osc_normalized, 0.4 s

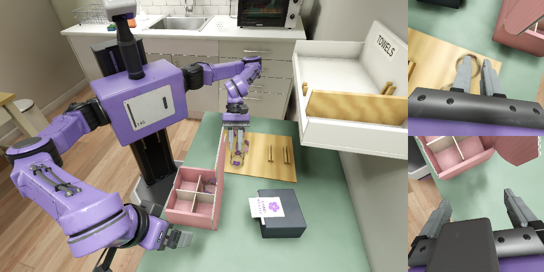R 615 -178 949, -9 42 -90, 87 47 14, 94. L 461 164 876, 48 -40 -78, -61 -79 3, 20. Base. Camera 838 -204 1418, -62 39 -68, 58 82 -6

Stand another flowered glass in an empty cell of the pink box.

[0.000, 0.000, 0.000, 0.000, 0.000, 0.000, -1.00, 0.045, 0.159, 0.012, -0.065, -0.109, -0.262, 0.57, 0.000, 0.000, 0.000]
